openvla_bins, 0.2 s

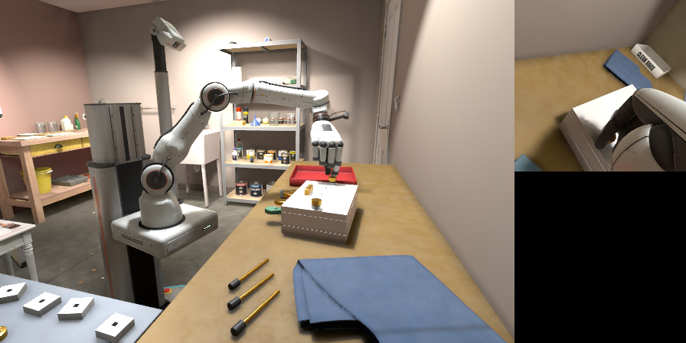R 277 3 1077, 2 97 24, 5 24 -97, 24, tips 21 33 177, 22 95 178, 9 62 105, -14 57 94, -30 55 85. Base. Camera 385, -2 -97 -24

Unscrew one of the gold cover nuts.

117 128 129 128 128 128 47 128 128 128 127 131 128 128 128 128 128 128 128 128 128 128 128 128 128
